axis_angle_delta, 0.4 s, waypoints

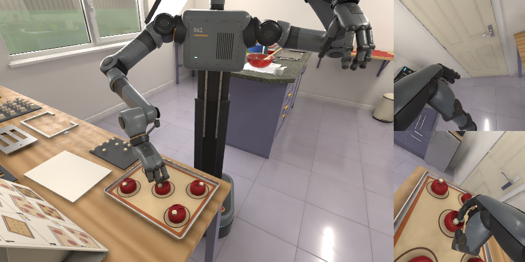R 574 -145 43, 0 2 -100, 70 71 2, 10, tips 17 28 108, 26 65 110, 6 44 75, -13 40 66. L 439 357 446, 0 -2 -100, -97 -24 0, 96, tips 17 13 122, 29 -106 123, 6 -107 125, -18 -107 121. Base. Camera 1081 56 572, -84 -11 -53, -14 99 2

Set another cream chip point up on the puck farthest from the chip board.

right position: 0.0 0.0 1.2; rotation: -0.77 0.64 0.04 0.5; gripper: 1.1; thumb: 0.0 0.0 0.0; index: 0.0 0.1 -0.1; middle: 0.0 0.0 -0.1; ring: 0.0 0.0 0.0
left position: 0.0 0.1 0.0
base: 0.0 0.0 0.0
